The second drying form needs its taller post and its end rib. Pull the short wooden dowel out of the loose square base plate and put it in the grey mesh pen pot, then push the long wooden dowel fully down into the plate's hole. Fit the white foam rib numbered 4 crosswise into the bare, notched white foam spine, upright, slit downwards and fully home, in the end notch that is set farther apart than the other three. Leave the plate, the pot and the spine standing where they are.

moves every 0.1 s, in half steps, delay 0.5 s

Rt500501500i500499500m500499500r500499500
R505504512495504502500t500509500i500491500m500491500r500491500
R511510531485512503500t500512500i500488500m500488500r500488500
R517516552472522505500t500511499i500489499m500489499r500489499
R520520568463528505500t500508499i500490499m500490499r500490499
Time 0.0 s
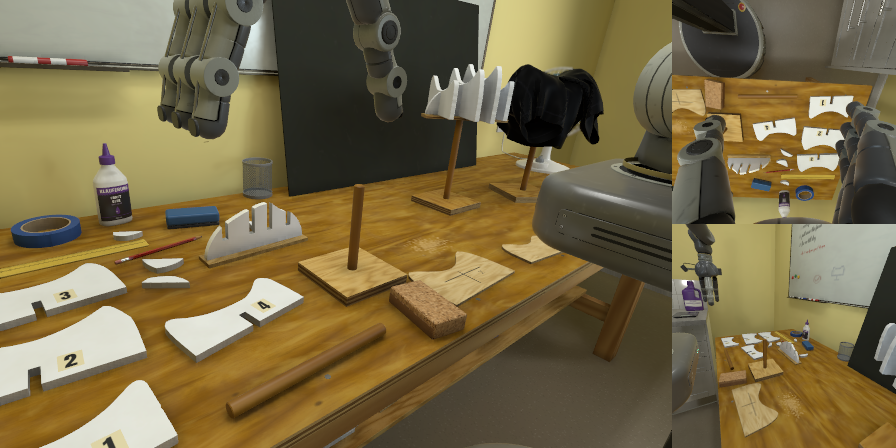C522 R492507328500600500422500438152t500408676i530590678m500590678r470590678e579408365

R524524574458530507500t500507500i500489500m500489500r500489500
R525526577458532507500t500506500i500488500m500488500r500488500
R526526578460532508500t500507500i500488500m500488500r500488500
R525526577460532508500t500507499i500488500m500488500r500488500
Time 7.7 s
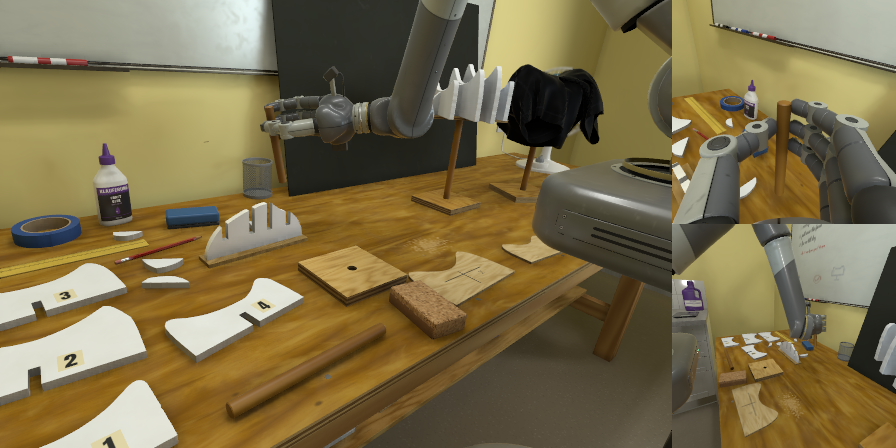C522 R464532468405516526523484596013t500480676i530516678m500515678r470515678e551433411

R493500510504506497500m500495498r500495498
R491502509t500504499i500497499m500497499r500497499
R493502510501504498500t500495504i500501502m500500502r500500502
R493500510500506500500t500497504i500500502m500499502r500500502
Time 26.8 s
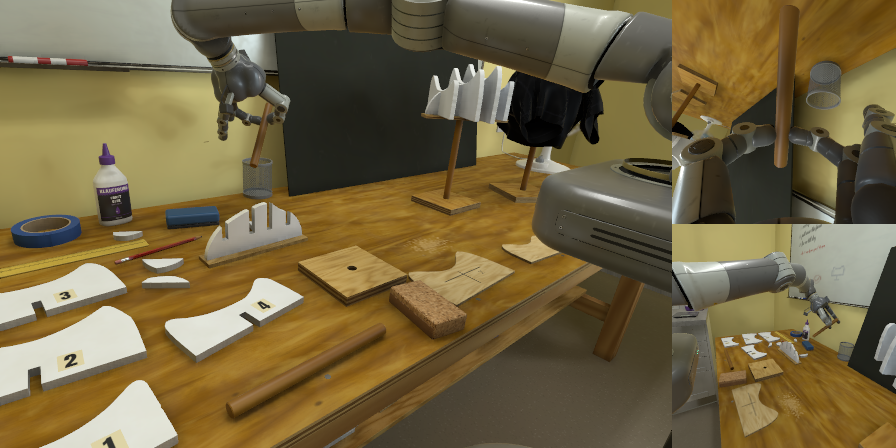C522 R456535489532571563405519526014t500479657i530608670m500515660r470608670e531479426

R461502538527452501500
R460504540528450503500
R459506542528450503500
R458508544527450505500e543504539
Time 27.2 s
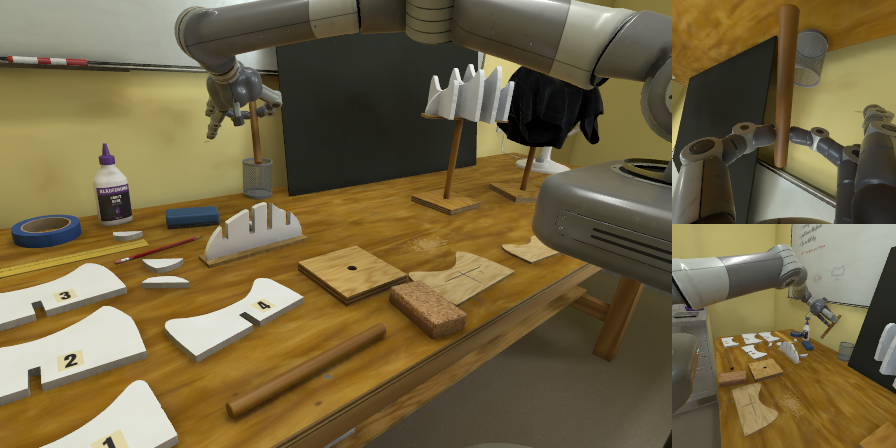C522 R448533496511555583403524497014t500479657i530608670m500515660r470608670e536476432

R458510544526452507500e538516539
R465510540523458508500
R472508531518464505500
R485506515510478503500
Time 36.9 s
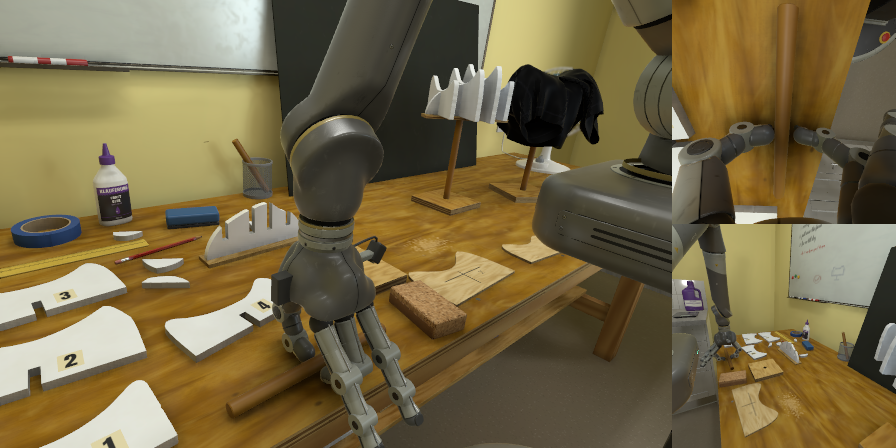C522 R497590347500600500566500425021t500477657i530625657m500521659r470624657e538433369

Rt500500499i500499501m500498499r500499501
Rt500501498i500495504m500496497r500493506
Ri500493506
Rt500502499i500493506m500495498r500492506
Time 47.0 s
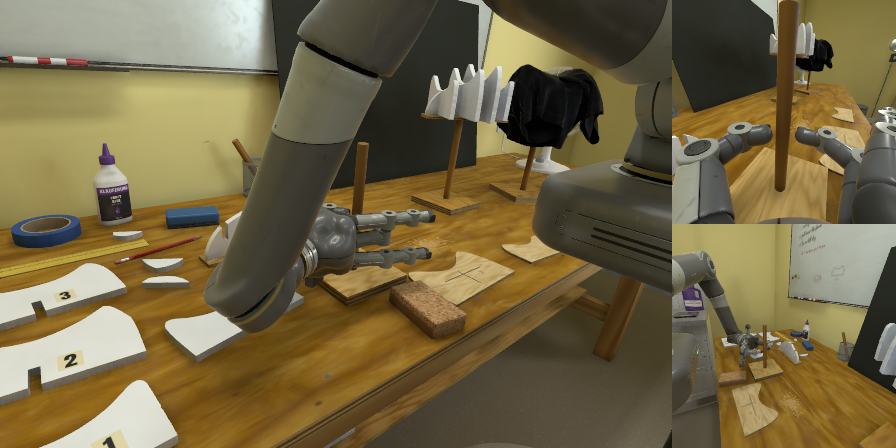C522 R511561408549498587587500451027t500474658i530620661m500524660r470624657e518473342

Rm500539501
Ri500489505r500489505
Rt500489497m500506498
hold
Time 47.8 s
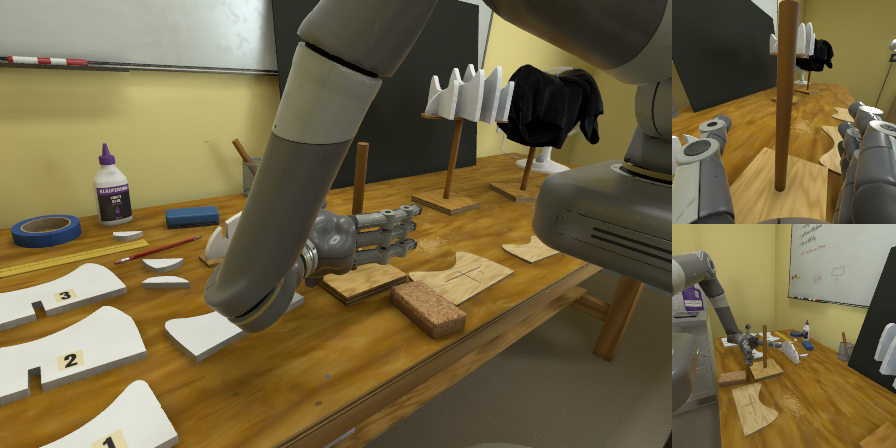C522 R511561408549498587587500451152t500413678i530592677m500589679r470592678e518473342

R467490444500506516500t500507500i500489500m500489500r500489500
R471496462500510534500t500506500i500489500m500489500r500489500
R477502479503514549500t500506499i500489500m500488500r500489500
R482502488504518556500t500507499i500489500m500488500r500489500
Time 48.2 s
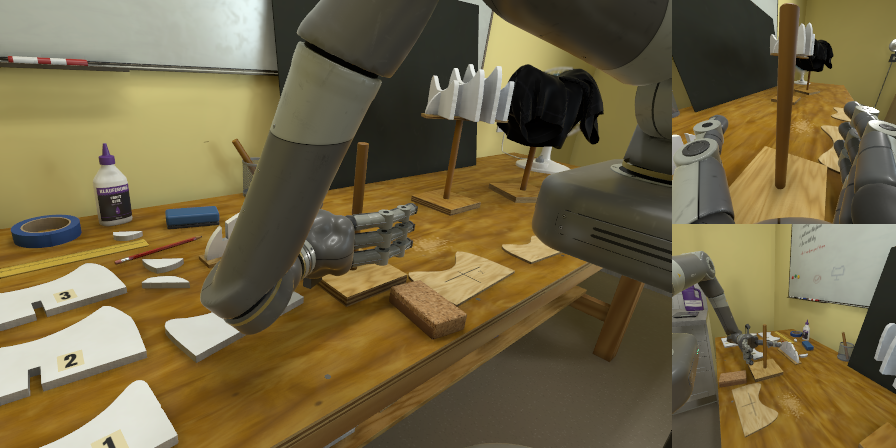C522 R508560404549498587587500451142t500416677i530582679m500582678r470582679e519473338

R483502489503518558500t500507499i500489500m500488500r500489500
R482504491501520557500t500508500i500489500m500488500r500489500
R483504489501522557500t500509500i500489500m500489500r500488500
R482504488504526556500t500510500i500496500m500495500r500495500
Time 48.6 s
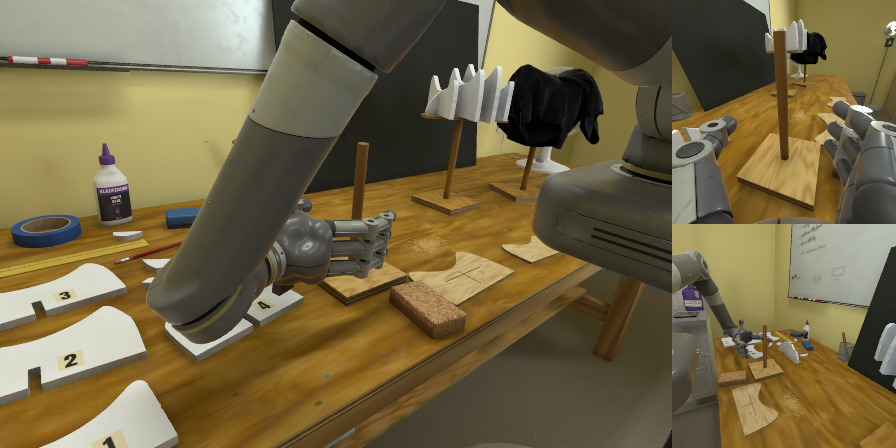C522 R502559394552505585584512447122t500424677i530570678m500569678r470570678e520473336

R483506486504530552500t500511500i500495500m500496500r500495500
R482508488502534551500t500511500i500496500r500497500
R482506488502536551500t500505500i500500499m500499500r500500499
R483506486505536550500t500505500i500496500m500496500r500496500
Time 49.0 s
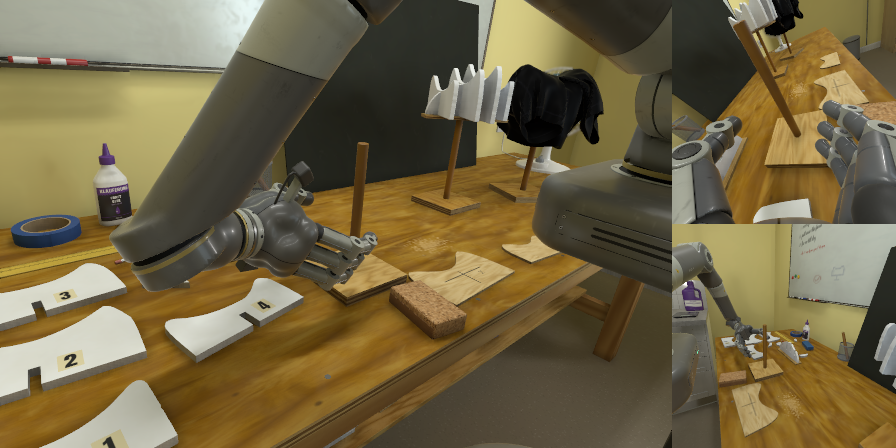C522 R497560391557530577559551437098t500433676i530556678m500553678r470556678e521463345

R483506484505536550500t500502500i500499500m500499500r500499500
R483508484504538548500t500504500
R483508486501542544500t500508500i500496500m500497500r500496500
R480508487502544542500t500503500i500499500m500501500r500501500
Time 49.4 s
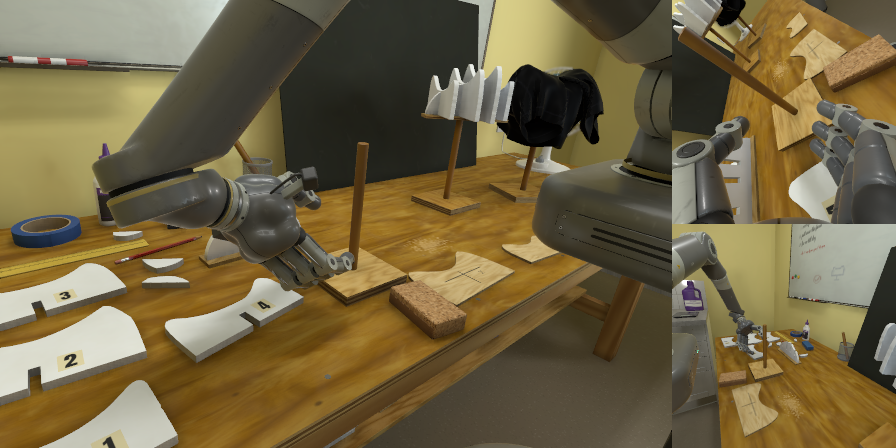C522 R494562388557548566523568430083t500443676i530550678m500549678r470550678e522458349

R478508486502546539500i500501500r500501500
R479508484502548539500i500502500
R480508487502548539500
R480508487500550538500
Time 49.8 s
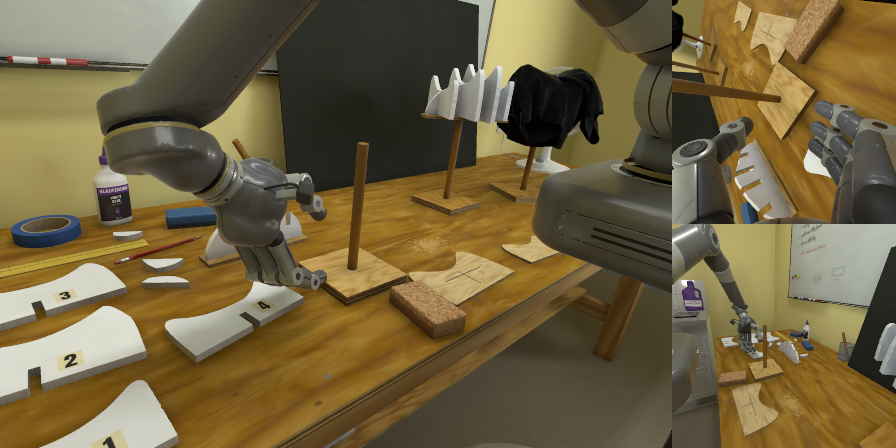C522 R490564385553566553477571434077t500447676i530548678m500547678r470548678e525451355

R481508485501550537500
R481508485500550534500
R478508486498552533500
R477506488496554529500
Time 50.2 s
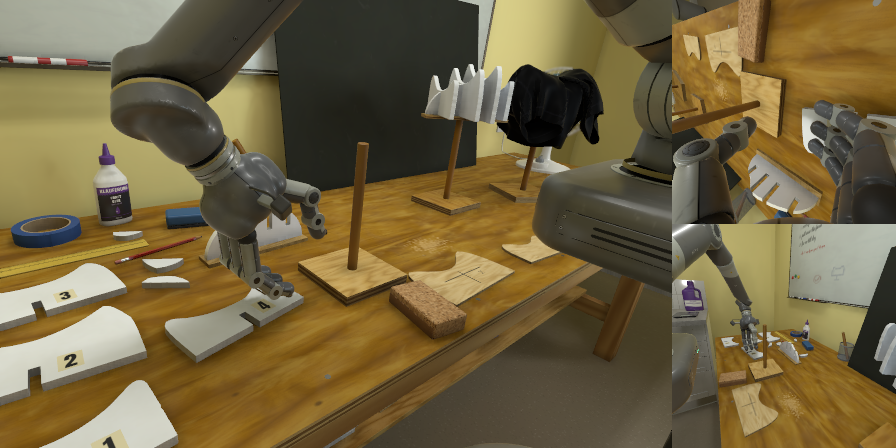C522 R484567380544582536431557454074t500450676i530548678m500547678r470548678e529445360

R479506489495554527500
R477506488495554527500
R477508488495554527500
R477506488492556528500
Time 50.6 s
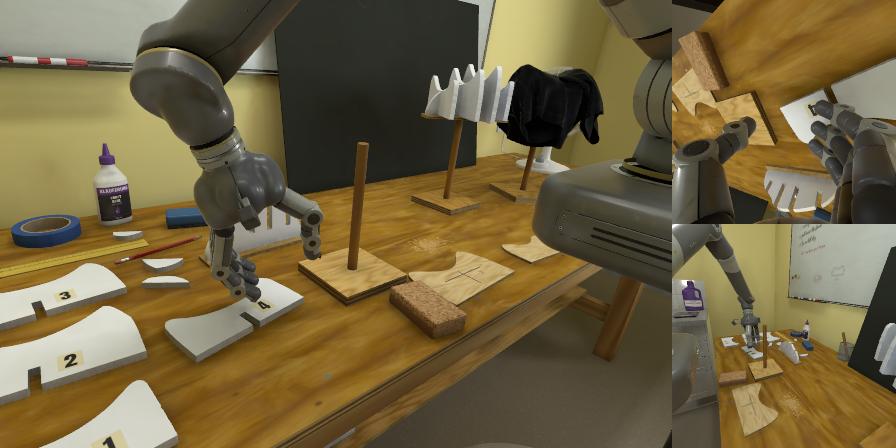C522 R479569377532592522407535487075t500450676i530548678m500548678r470548678e532440362

R480506487493554526500
R485504490495544522500
R489504492498532517500
R493502496497518510500
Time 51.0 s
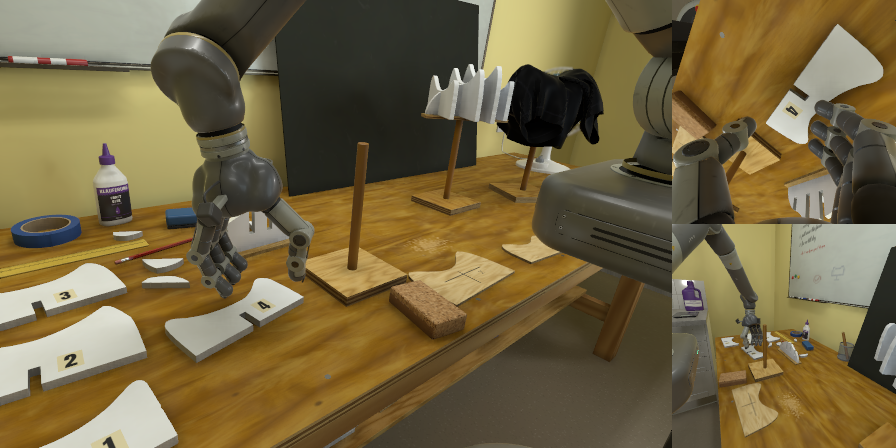C522 R475571374520597510404518522075t500450676i530548678m500548678r470548678e534437364

hold
hold
hold
R500522500
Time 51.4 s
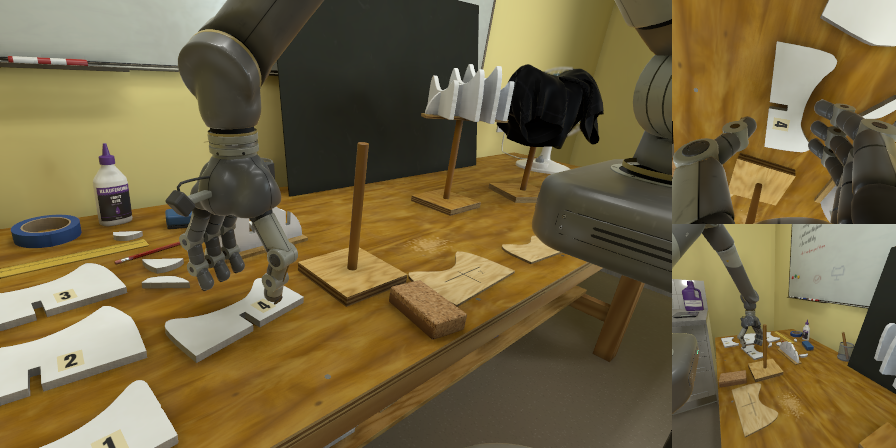C522 R470572371504600501418503557075t500450676i530548678m500548678r470548678e537434364

R500544500
R499550502
R499540502
R502528501
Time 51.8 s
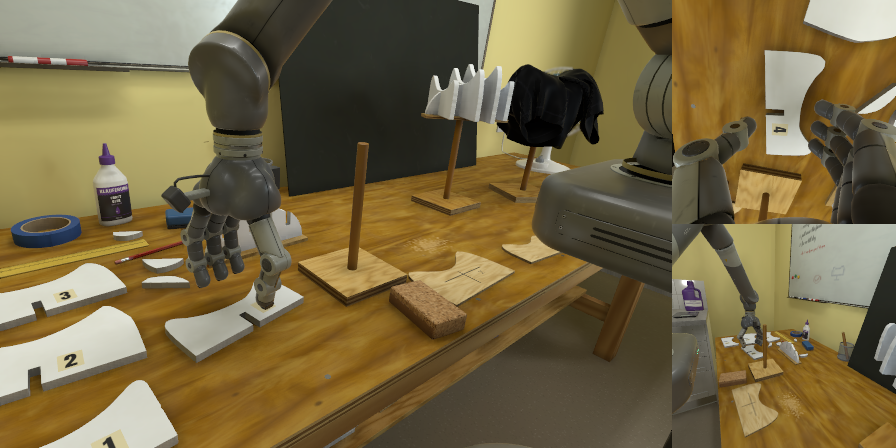C522 R469573371500600499423500564075t500450676i530548678m500548678r470548678e538433364

R502520501
R502510501
hold
R502504501m500501500
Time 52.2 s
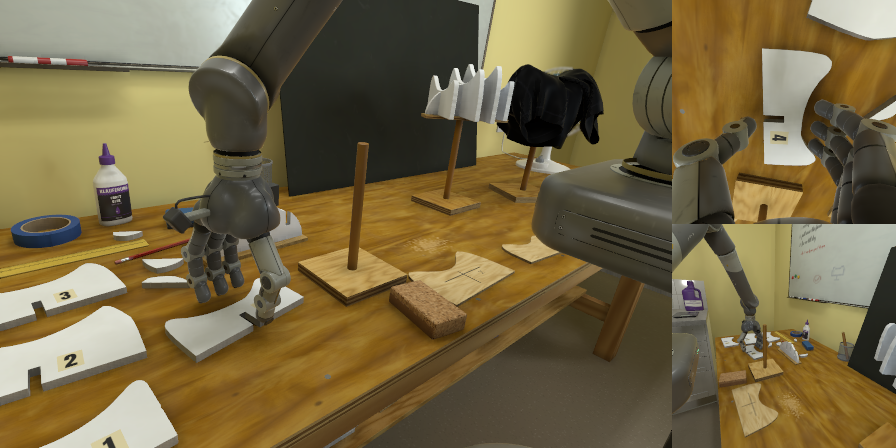C522 R468580371500600499423500563075t500450676i530548678m500548678r470548678e534437364

hold
Rt500504500i500496500m500496500r500496500
Rt500512500i500488500m500488500r500488500
hold
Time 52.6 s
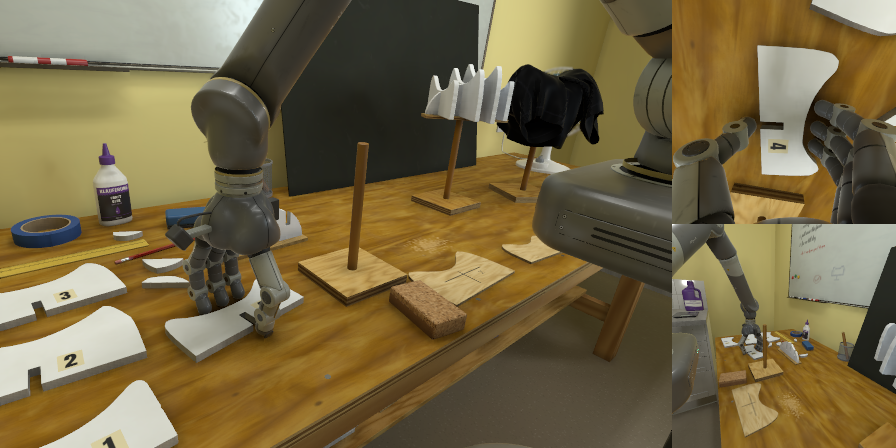C522 R468584371499600500423500563074t500450676i530548678m500547678r470548678e532440364

Rt500512500i500488500m500488500r500488500
Rt500499500i500501500m500488500r500501500
Rt500503499i500499500m500501500r500499500
Rt500506498i500497499m500503499r500497499
hold
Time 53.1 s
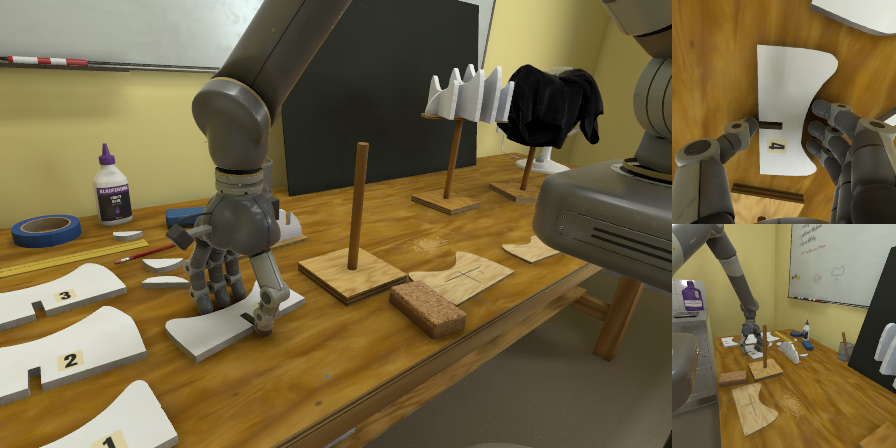C522 R468584371499600500423500563064t500454676i530542678m500541678r470543678e532439364

Rt500507499m500500499
Rm500499500
hold
hold
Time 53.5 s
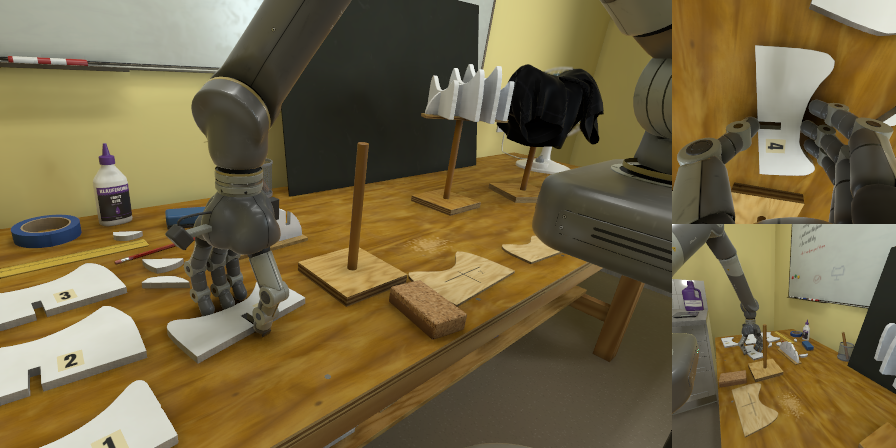C522 R468584371499600500423500563057t500455676i530541678m500535678r470542678e532439365

R512502495501492498500
R525502488501480498500
R536502483500468500500i500495499r500495500
R542502482500460500500
R544502481501456498500
R544502478499454497500
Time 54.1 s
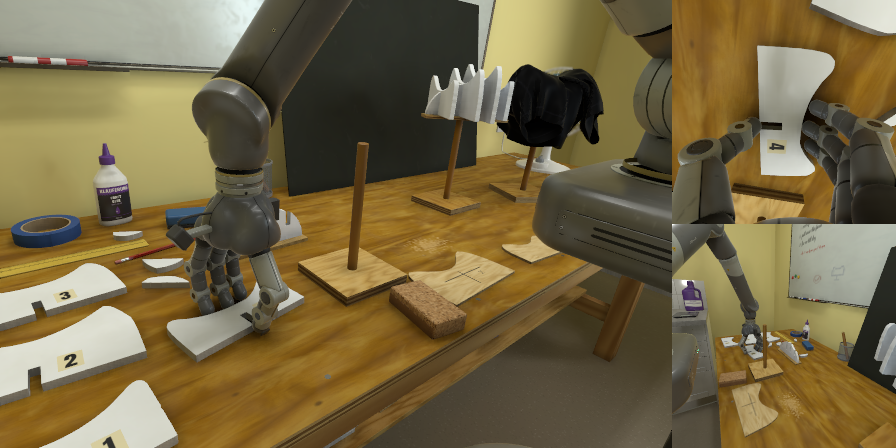C522 R469584371499600500422500563055t500457676i530541678m500535677r470542678e532439365

R543502480500454500500
R544502481500454500500
R545502479499454497500
R544502481499454497500
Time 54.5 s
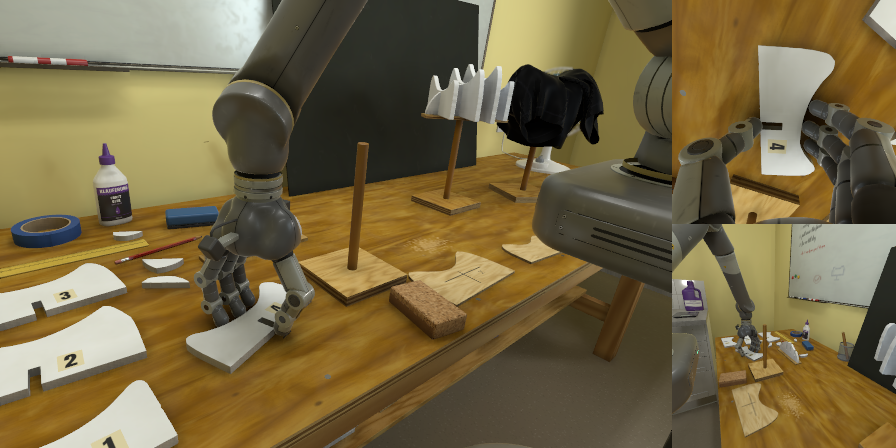C522 R477584367500600500407499537054t500458676i530541678m500535677r470541678e536435365

R543502480500454500500
R544502478500454500500
R544502478499456497500
R544502481498456499500
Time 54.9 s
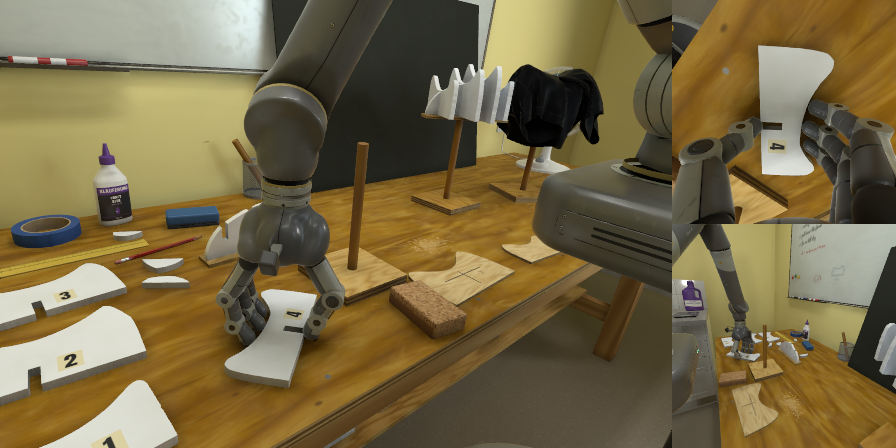C522 R487585362500600500400500503053t500459676i530540678m500535677r470541678e539432367

R544502481500454500500
R545502479501454498500
R544502478499454497500i500496500m500498500r500496499
R543502480498456499500
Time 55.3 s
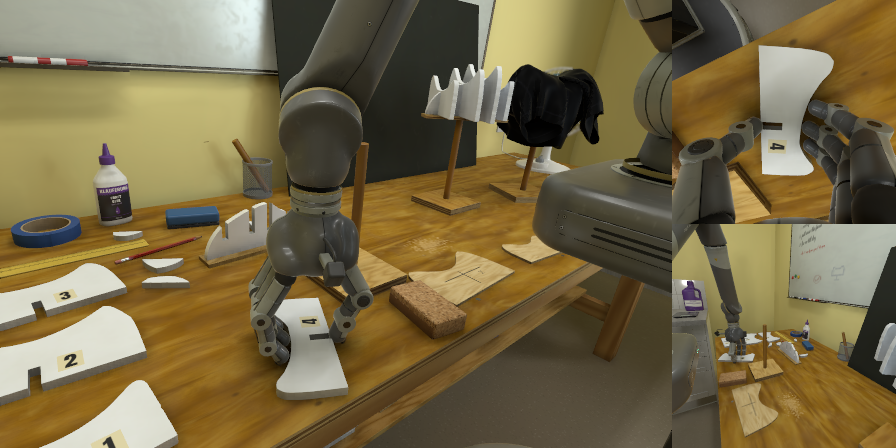C522 R496584358500600500405500469053t500459676i530540678m500535677r470541678e542429368

R542502482500458500500
R536502483500462500500
R524502490501478498500
hold
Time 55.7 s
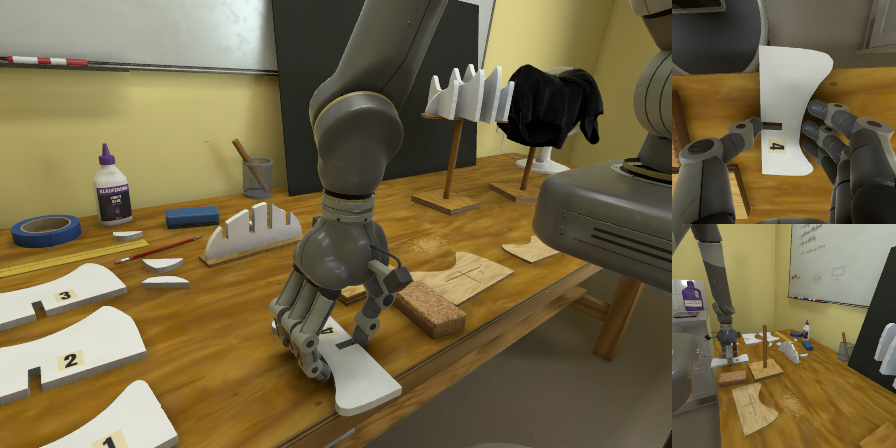C522 R504585354500600500419500441053t500459676i530539677m500535677r470540678e545427367

hold
R500502500500500500500
hold
hold
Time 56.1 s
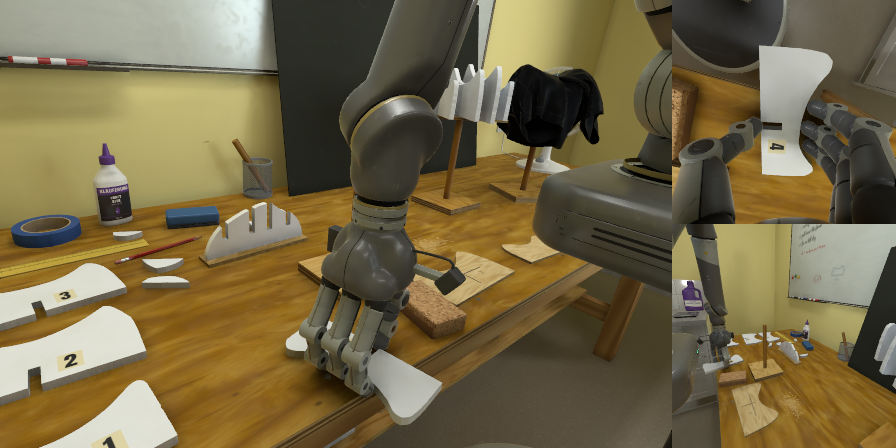C522 R512584350500600500440500420051t500459676i530539678m500533677r470539678e547424367

Rt500501500i500499500r500499500
Rt500499500i500501500m500501500r500501500
Rt500498500i500502500m500503500r500503500
Rt500496500i500504500m500504500r500504500
Rt500495500i500505500m500506500r500505500
Rt500490500i500508500m500515500r500510500
Rt500490500i500506500m500517501r500511501
Rt500491500m500516501r500510501
Rt500498500m500512501r500508501
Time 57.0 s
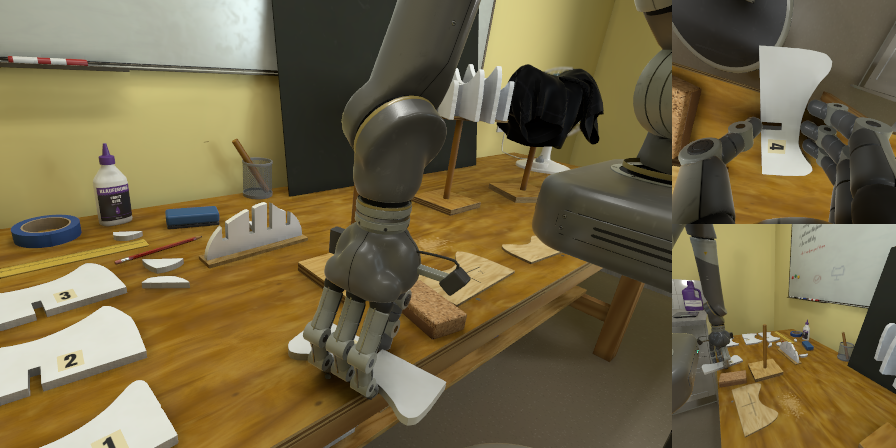C522 R512585350500600500441500419052t500458676i530540678m500534677r470540677e547424367

Rt500501500
hold
Rt500502500m500502500r500502500
Rm500501500r500501500
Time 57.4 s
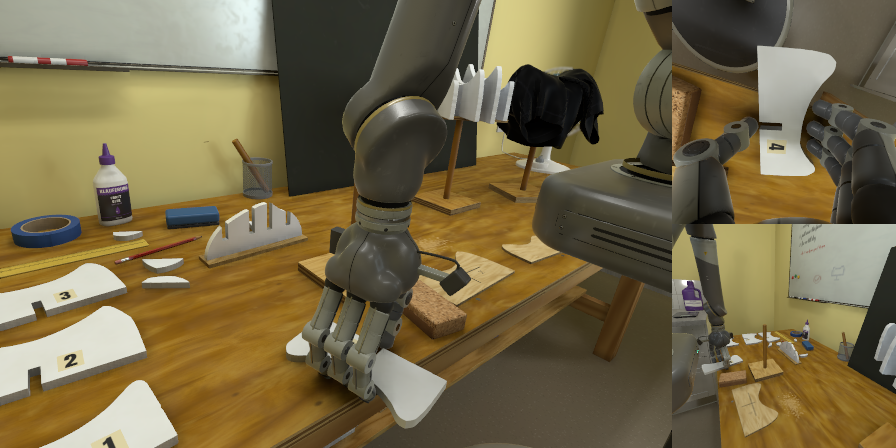C522 R513585350500600500441500419075t500449676i530547678m500547677r470549678e547424367

Rm500499500
R497496501t500504500i500496500m500498500r500498500
R499474502t500505500i500495500m500488500r500488500
R500448500501502498500t500505500m500488500
R505444496504512497500t500505500i500495500m500489500r500490500
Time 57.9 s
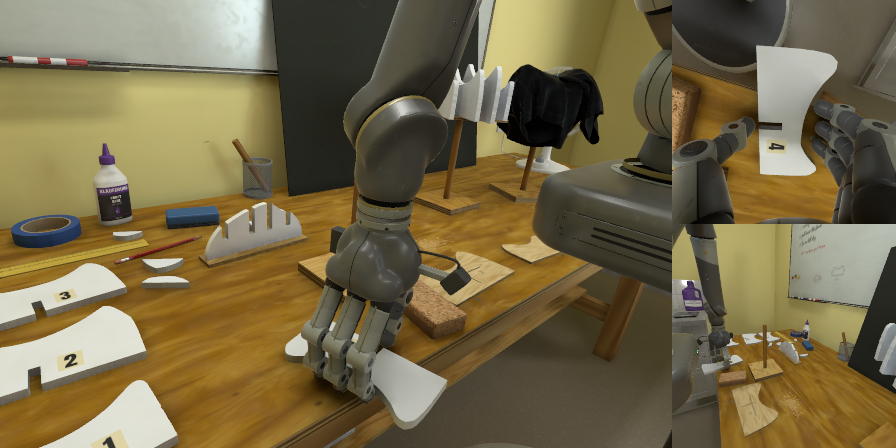C522 R513585350499600500441499419082t500449676i530548678m500554678r470553678e547424367

R506454489510524494500t500505500m500495500
R508470481518538492500t500503500i500498500m500499500r500499500e519492447
R509482480524550490500t500509499i500495500m500496500r500495500
R511488479525554488500t500502500i500499500m500498500r500498500
R511490479526552489500t500507499i500496499m500495499r500496499
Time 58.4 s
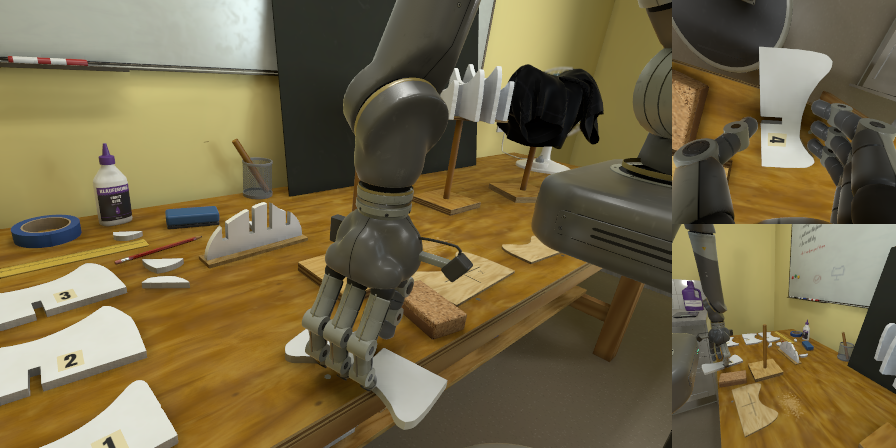C522 R512579350500600500440500420070t500453676i530544678m500545678r470545678e552421369

R511490479528550495500t500498501i500501500m500501500r500502500
R512492477530550503500r500502500
R514496478535548507500
R513496480535546510500t500498500
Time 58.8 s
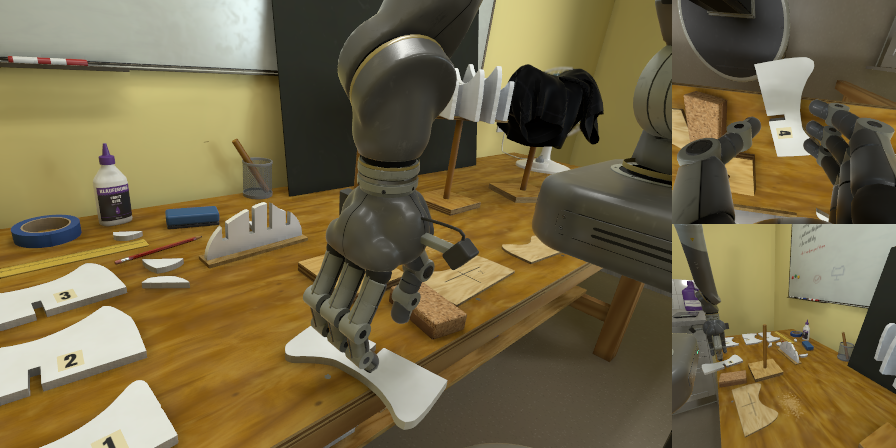C522 R514571347507599511421512440060t500457676i530540678m500541678r470540678e557418360

R511498479536546513500
R513498480535544514500i500501500
R513500480535542519500
R513502480535540523500
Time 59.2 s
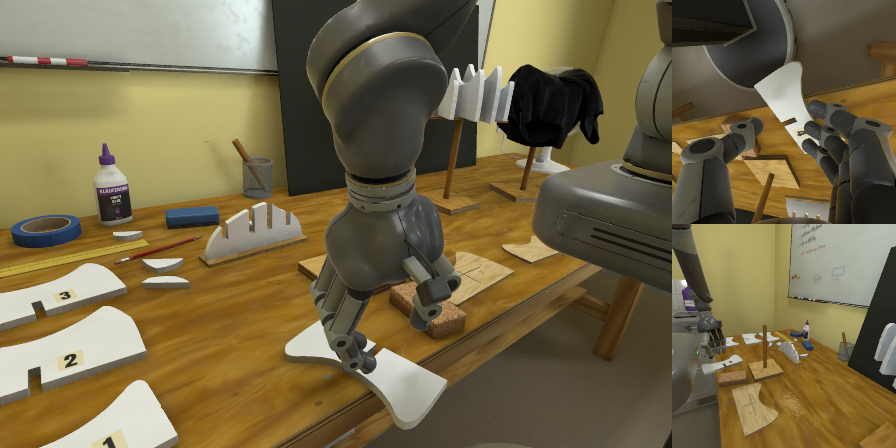C522 R518569342518594528404523484057t500459676i530539678m500539678r470539678e555423345

R513506480537536529500
R512508482538534532500e508534443
R514508483537534533500e490534463
R514508483534532534500e480536473
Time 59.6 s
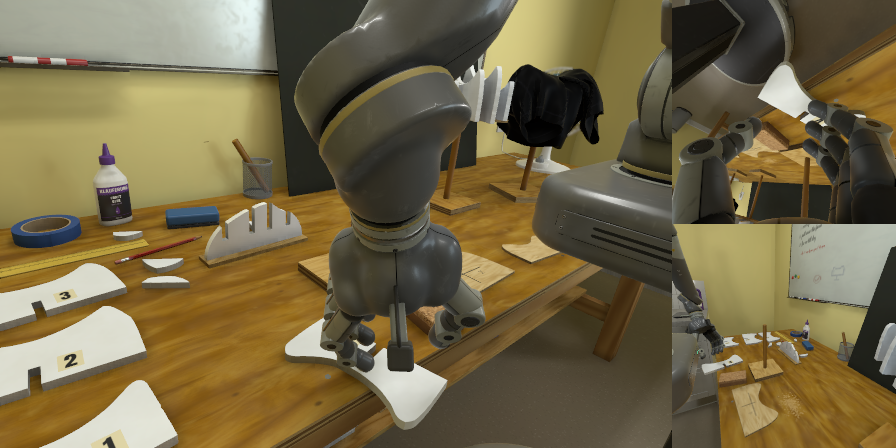C522 R521568338522586546404512524059t500458676i530540678m500540678r470540678e556428331

R512510482532530538500e479538475
R512510482531528539500e484540471
R513512484529526543500e485538474
R513514484526524548500e485536478
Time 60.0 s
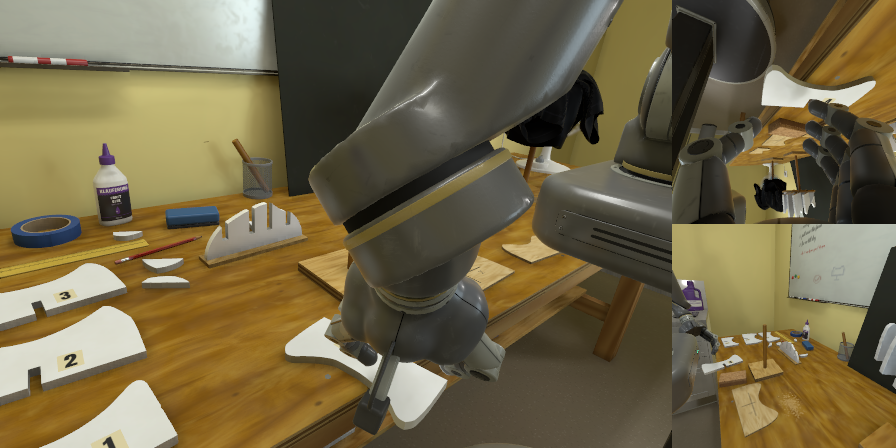C522 R523569334520576562415481550059t500458676i530540678m500540678r470540678e556436319

R513514484525520550500e489538474
R513512484525520550500e488544471
R513514484525520550500e485550474
R510516485526518548500e484560471
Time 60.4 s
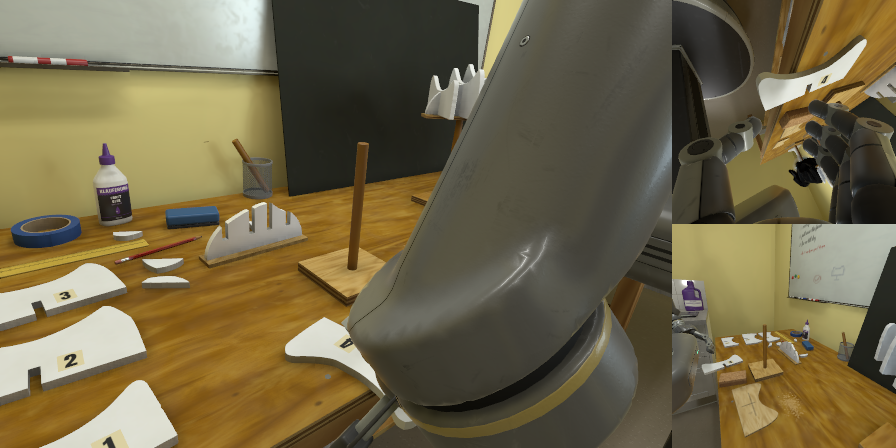C522 R525570331516565574435450558059t500458676i530540678m500540678r470540678e553442315

R508526489529512538500e487576461
R506538492532508524500e488596455
R505548496534504509500e486612458
R501552498533500502500e492614464
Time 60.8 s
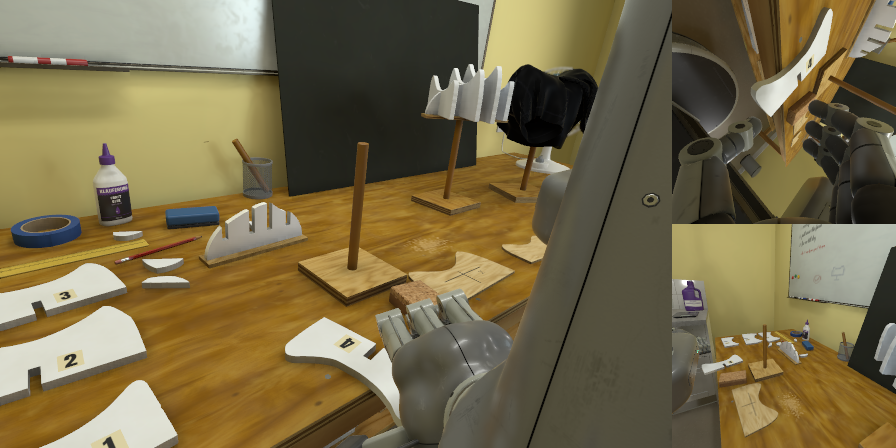C522 R528573327507553584470421553059t500458676i530540678m500540678r470540678e551450309

R502534501521500500500
hold
R499500502
R499500502
